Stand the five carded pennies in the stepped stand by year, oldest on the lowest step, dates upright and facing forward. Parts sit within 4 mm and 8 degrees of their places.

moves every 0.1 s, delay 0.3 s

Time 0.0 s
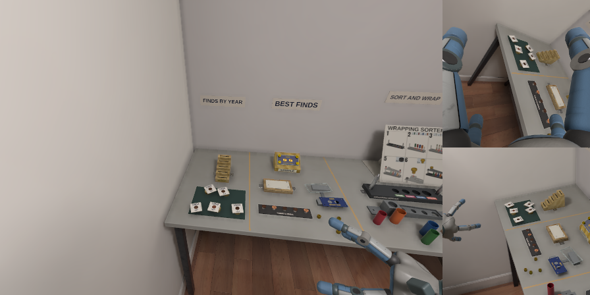C533 R571622310430536561569512572161t500407658i593500658m500593658r407500658e599561226

hold
B505500494
B518500479
B534499460
R502501502 B545498447
B547498445
B541498453
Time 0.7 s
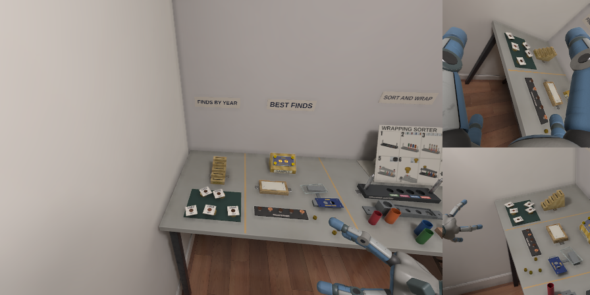C533 R572622310430536561569512572161t500407658i593500658m500593658r407500658e599561225

B528499468
hold
hold
B500500500
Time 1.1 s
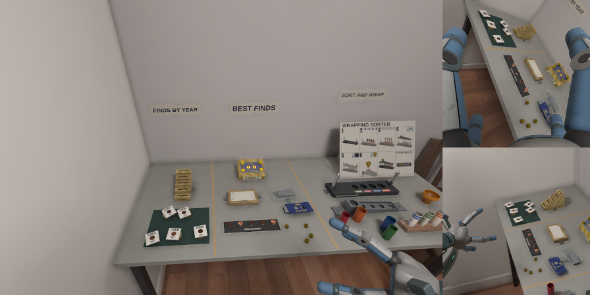C533 R571622310430536561569512572161t500407658i593500658m500593658r407500658e598561224

R500502501
R502508501e500508500
R500515499e500516500
R500521500e500522500
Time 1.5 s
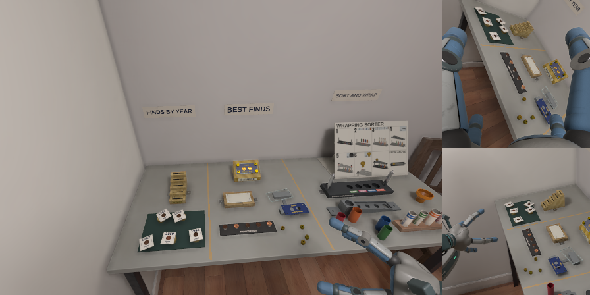C533 R572622310430536561569512572161t500407658i593500658m500593658r407500658e599561225

R499526501e502523502
R500526500e502522502
R500523499e501521501
R500521500e500521500
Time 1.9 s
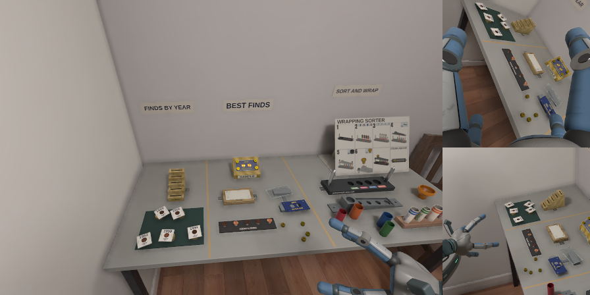C533 R572622310430536561569512572161t500407658i593500658m500593658r407500658e600560226

R500520500e500521500
R500521500e500521500
R500521500e500521500
R500520500e500521500
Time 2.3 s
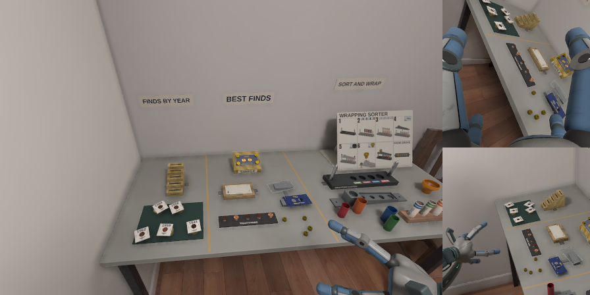C533 R572624310430536561569512572161t500407658i593500658m500593658r407500658e600560226

R500519500e500521500
R500517500e499520499
R500512500e497517497
hold
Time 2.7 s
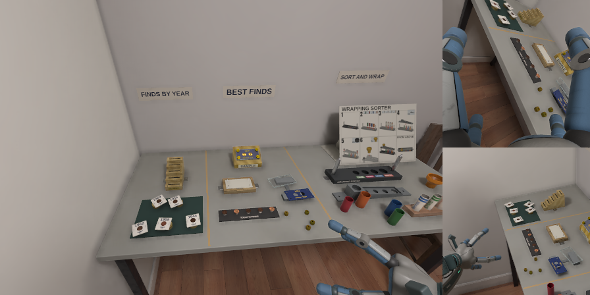C533 R572624310430536561569512572161t500407658i593500658m500593658r407500658e600560226

hold
hold
hold
hold
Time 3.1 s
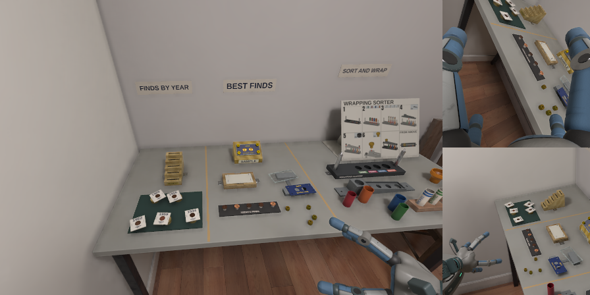C533 R572621310430536561569512572161t500407658i593500658m500593658r407500658e599561225

R486496506498503501500t500502500i498500500m500498500r502500500
R471492513496506503500t500512500i488500500m500488500r512500500
R459489518495509503500
R456488521494511503500t500511500i489500500m500489500r511500500
R454487522494512504500t500511499i490500499m500490499r510500499
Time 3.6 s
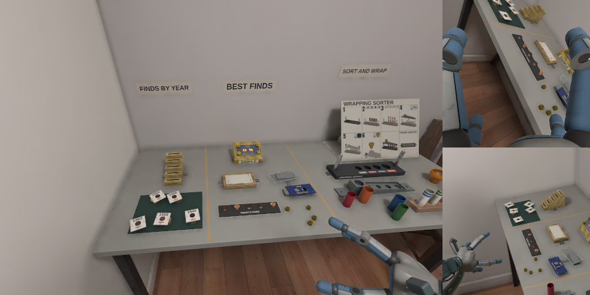C533 R570621311430536562570514570161t500407658i593500658m500593658r407500658e598560225

R453487523494513504500t500511500i489500500m500489500r511500500
R453486522494513504500t500511500i489500500m500489500r511500500e504501489
R453485521495513505500t500503501i495500501m500495501r505500501
R454486520495513504500t500513500i480500500m500480500r520500500e509500516
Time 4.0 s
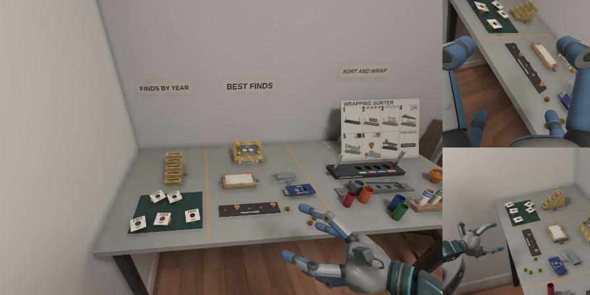C533 R552617320438539568578523558138t500422658i579500658m500579658r421500658e590558218

R455488520495512504500t500503500i496500500m500496500r504500500e514500532
R459489517495511504500t500515499i479500499m500479499r521500499e519501548
R464491514496511504500t500496499i506500499m500506499r494500499e517501559
R467491513496510503500e504500562
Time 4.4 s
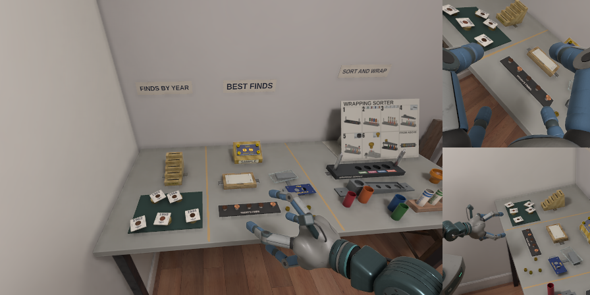C533 R533612329448542575585532541116t500433658i567500658m500567658r433500658e593558219

R462491515495511503500e482499560
R455490517494513504500e461499558
R449490517494514504500e447500554
R448490516494515504500e438501549
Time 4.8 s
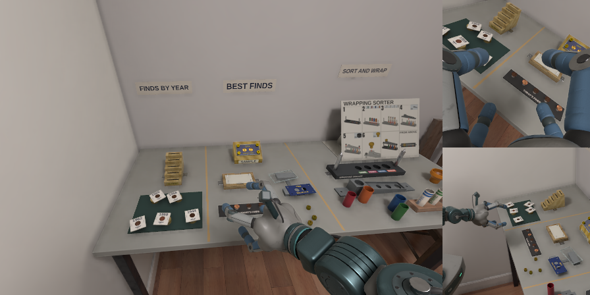C533 R516607336458545579588540524110t500435657i564500658m500564658r436500658e596558247

R448490515493515505500e432503541
R447490513493515505500
R447491512494514505500
R446492511494514504500
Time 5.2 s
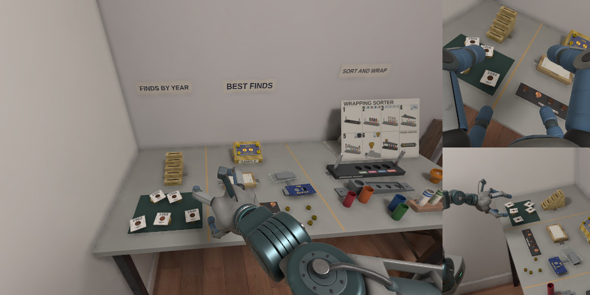C533 R499603342469550581589546506114t500434657i567500657m500567657r434500657e579558263

R447492511494514505500
R446492509494514505500
R453493507495512504500e422514512
R460495505496510503500e437502505
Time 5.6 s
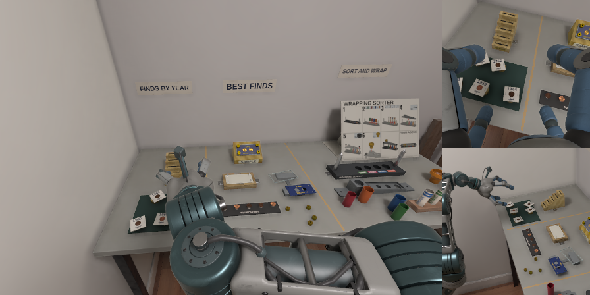C533 R477600348482557580584551482114t500434657i567500657m500567657r433500657e548563274

R473495503497507503500e458497501
R486497500e480496498
R497498500
R501499500501500500500
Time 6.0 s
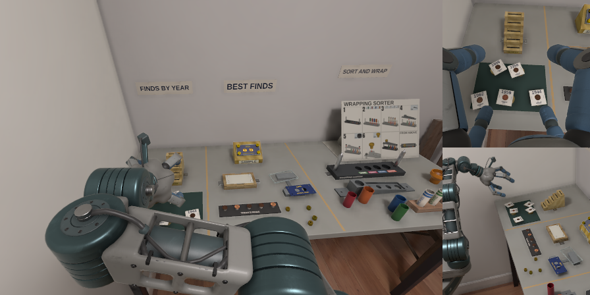C533 R458597351492564577576554463114t500434657i567500657m500567657r433500657e517567279

hold
R499500501t500506500i495500500m500495500r505500500
R497504507500497500500t500513500i488500500m500488500r512500500
R493509515499494499500t500513500i488500500m500488500r512500500e509498507
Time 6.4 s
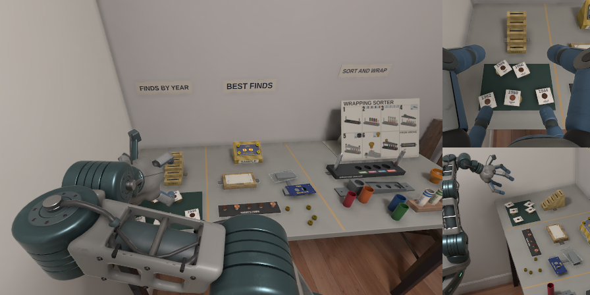C533 R454596351494565576574554460114t500434657i567500657m500567657r433500657e511566278

R491514524498491499500t500503500i496500500m500496500r504500500
R487519529497488499500t500512499i482500498m500482498r518500498
R486524534497486499500t500503500i495500500m500495500r505500500
R484526537497484500500t500514498i479500496m500479496r521500496
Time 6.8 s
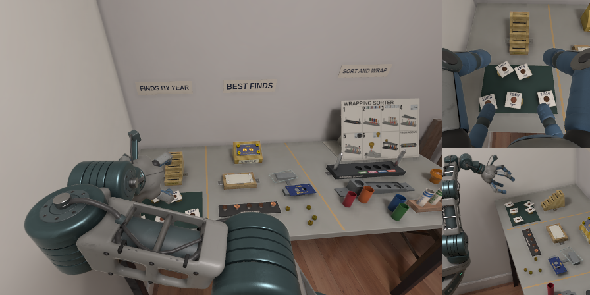C533 R452599355490565575577553464092t500446657i557500657m500557657r443500657e513566281

R483528538496483500500t500496501i504500501m500504501r496500501
R484529537496483499500i506500501r494500501
R485531535497483499500
R486533533497483500500
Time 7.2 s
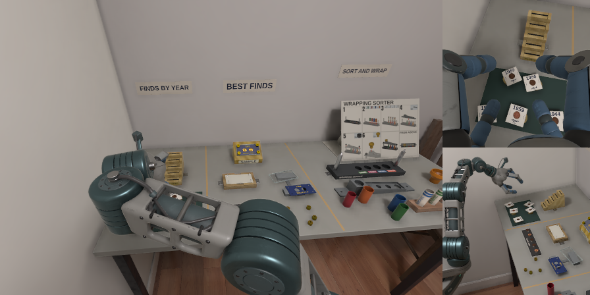C533 R446608367479568570583551475076t500452657i547500657m500547657r453500657e517569288

R489532528497485500500m500502500
R491530521497487500500
R494525513498490500500
R497520508499493501500
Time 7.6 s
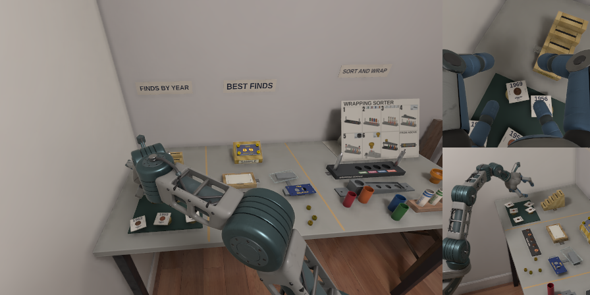C533 R439621382466572560588548493085t500448658i552500658m500551658r448500658e517575299

R498512503
R500505501500498500500
hold
hold
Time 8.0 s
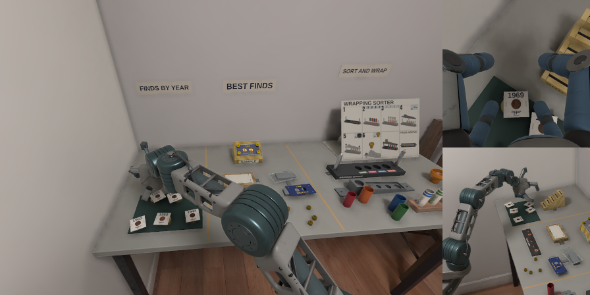C533 R436632388458574552588547504086t500447658i552500658m500552658r448500658e518580306

R500507501496500497500t500505500i495500500m500495500r505500500
R499515502493500495500
R498517502494500496500t500505500i495500500m500495500r505500500
R499514501t500505500i495500500m500495500r505500500
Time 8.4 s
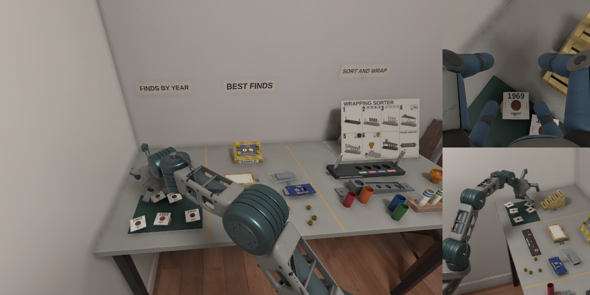C533 R436633388457574552588547505086t500447658i552500658m500552658r448500658e518581307

R500510500t500503499i495500499m500495499r505500499
R500509500t500507499i490500498m500490498r510500498
R500505500t500505500i495500500m500495500r505500500
R500502500i496500500m500496500r504500500
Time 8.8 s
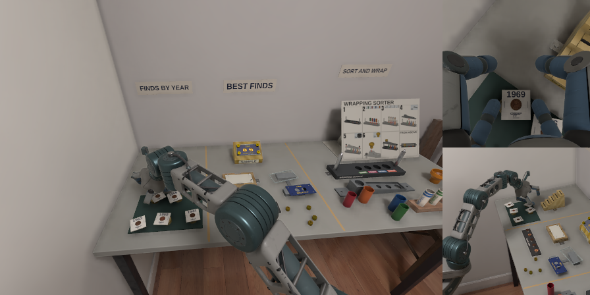C533 R436639388461580546590543502075t500453658i547500658m500547658r453500658e514584310

Rt500504501i497500501m500497501r503500501
Rt500505500i496500500m500496500r504500500
Ri496500500r505500500
Rt500502499r504500499
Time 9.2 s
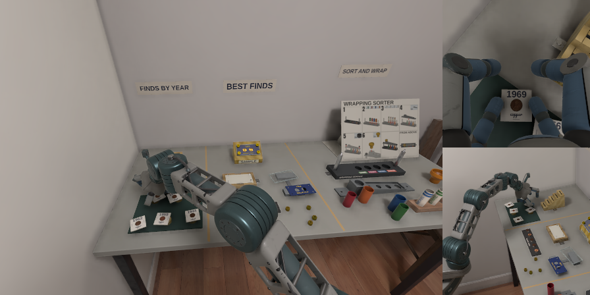C533 R436642389461580546590543502062t500459657i540500657m500540657r459500657e514584310

Rt500504498i494500498m500493498r509500497
R500500500t500506498i490500497m500488497r513500496
R501493500502501501500t500506498i490500497m500488496r514500496
R502484500505502502500i494500498r511500497
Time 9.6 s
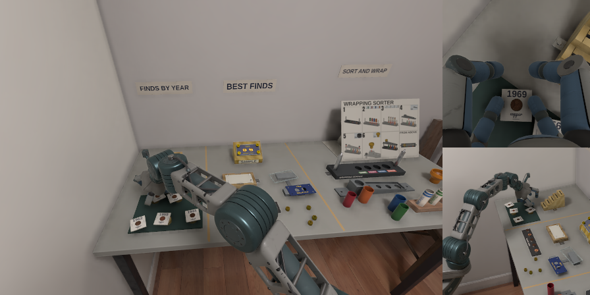C533 R436642388461580546590543502054t500465657i535500657m500538657r460500658e514584310

R503474501510504504500t500495502i507500503m500500501r502500501
R504470504513507505500i509500503
R506469509516509506500
R506472514517509506500r503500500
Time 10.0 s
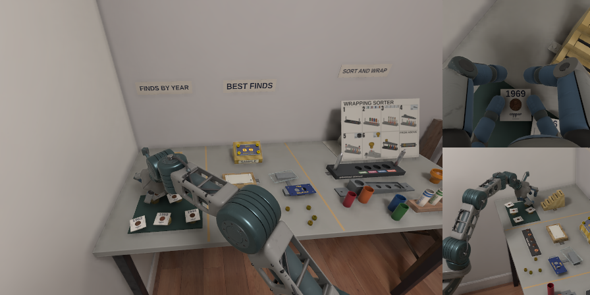C533 R436637389461577551589545502046t500470655i527500654m500535657r462500657e515583309

R508477519517509506500
R508481521516509507500
R508485523516509507500
R508487525517509507500
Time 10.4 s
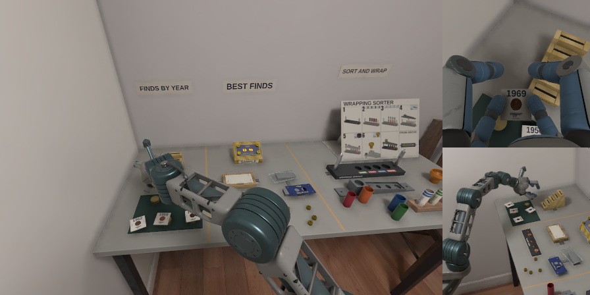C533 R439625394462560571585552502054t500464657i535500657m500537658r463500658e518579303

R508490526517509507500
R507493526517509507500m500498499r503500499
R507496527517509506500e485524509
R507498528516509506500m500497499e482528512
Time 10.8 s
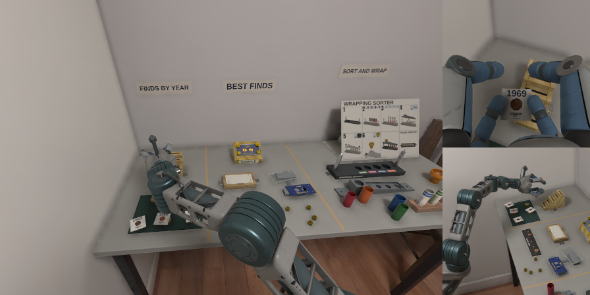C533 R442618404467537587580560505054t500464657i536500657m500537658r464500658e516581303

R508500529516509507500e481532514
R506501529517509507500r503500499
R504504529517509507500m500496499
R504505527516508506500
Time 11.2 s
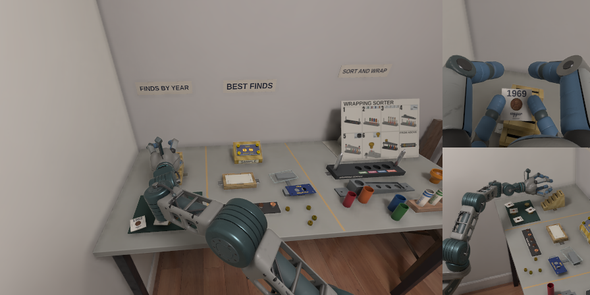C533 R446615418478510597574566510054t500464657i536500657m500537658r464500658e508593308

R503506522512506505500
R502506516508504503500r503500498
R501504508504502502500m500495498
R500502503
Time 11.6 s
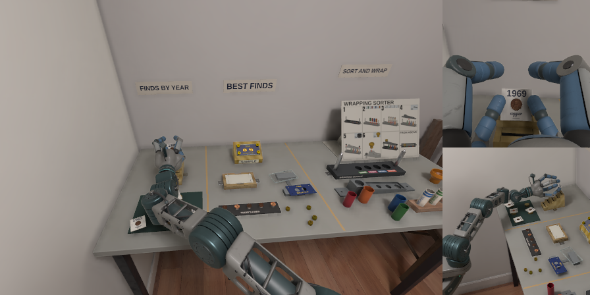C533 R448616428488490599571569516054t500464657i536500657m500537658r464500658e499606314

R500499500
Rr504500499
Rm500495499r505500499
hold
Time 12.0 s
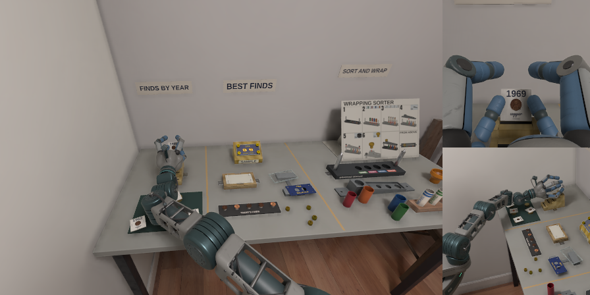C533 R448617431491484598569570517053t500464657i536500657m500536657r463500657e495613316

hold
R500502502r506500499
R500504503t500498500i502500500m500497499r504500499
R500505502
R500503499t500499500
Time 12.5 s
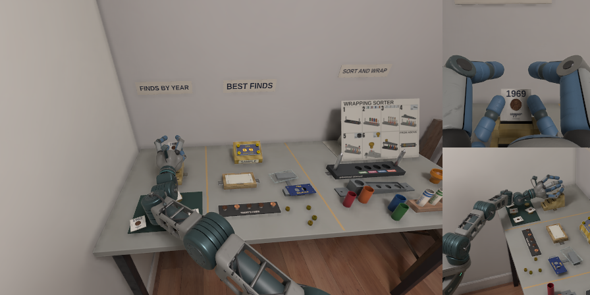C533 R448617431491484598569570517053t500464657i536500657m500536657r463500657e495613316

R500501497
R500500496
R501499494m500497499
R501499493
